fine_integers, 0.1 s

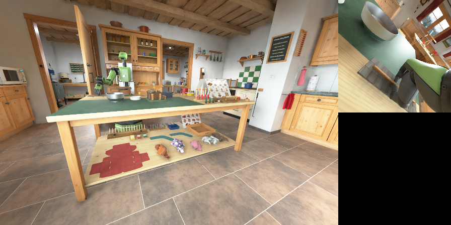R 736 -239 798, 3 -23 -97, 99 14 0, 0, tips 17 36 106, 19 55 108, 7 44 63, -10 43 56. Base. Camera 2211 226 988, -93 24 -27, 25 97 2
73566,-23925,79846,19369,22363,-2278,0,1736,3608,10578,1864,5501,10797,690,4401,6284,-987,4258,5587,0,0,0

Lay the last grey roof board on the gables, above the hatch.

73695,-23865,81083,19410,22335,-2253,0,1787,4340,10249,1979,4768,10343,687,4403,6274,-985,4262,5578,1,0,1
